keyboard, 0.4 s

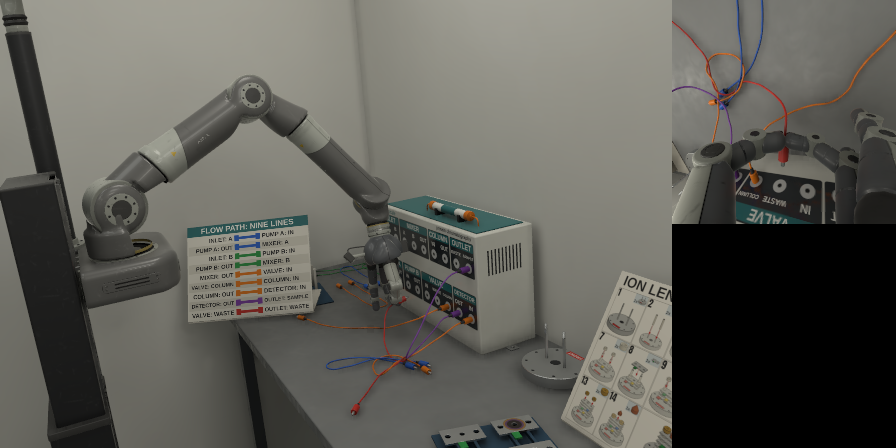R 84 597 1479, 10 95 -29, -16 31 94, 0, tips 0 -10 158, 30 95 176, 0 11 160, -30 95 176. Base. Camera 689, -3 25 97, 99 11 0

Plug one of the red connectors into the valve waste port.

> d50 f14 s6 k2 q15
